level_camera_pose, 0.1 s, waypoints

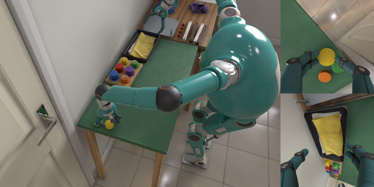R 88 872 1325, -48 86 -17, 82 38 -43, 100, tips 0 -59 146, 12 58 147, -12 57 147. L -144 964 628, 1 100 0, -90 0 -43, 38, tips 0 28 145, 12 -27 146, -12 -28 146. Base. Camera 1009, 1 76 65, 100 -1 0
R522718581452586483582538457100t500500500i500500500m500500500 L464741407501600500410500457038t500500500i500500500m500500500 B500500500

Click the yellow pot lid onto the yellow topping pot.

L465730413502600501410502457023t500468486i500527490m500527491
